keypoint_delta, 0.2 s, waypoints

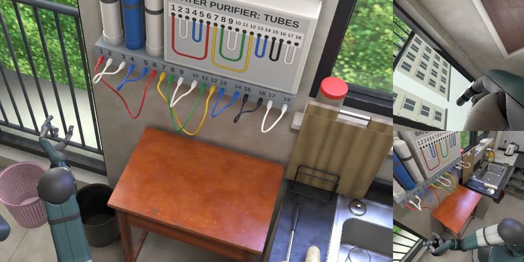R -405 1336 1099, 33 -28 90, -88 -43 19, 39, tips 15 10 124, 15 84 126, 7 43 74. Base. Camera 1649, 3 78 63, 100 -4 0

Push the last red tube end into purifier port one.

R498501496502504500494501502t500500500i500500500m500500500 B500500500
